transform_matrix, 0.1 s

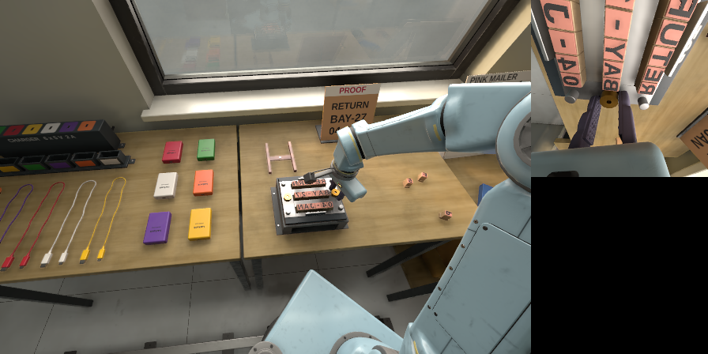R 386 281 84, 0 1 -100, 43 90 1, 26. Base. Camera -4 229 628, 45 35 -82, 62 -78 0
matrix: -0.903 0.431 0.005 0.386 0.431 0.902 0.009 0.281 -0.001 0.010 -1.000 0.084; gripper: 0.026
base: 0.000 0.000 0.000

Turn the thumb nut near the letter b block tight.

matrix: -0.998 0.061 0.008 0.381 0.061 0.998 0.005 0.283 -0.007 0.005 -1.000 0.084; gripper: 0.018
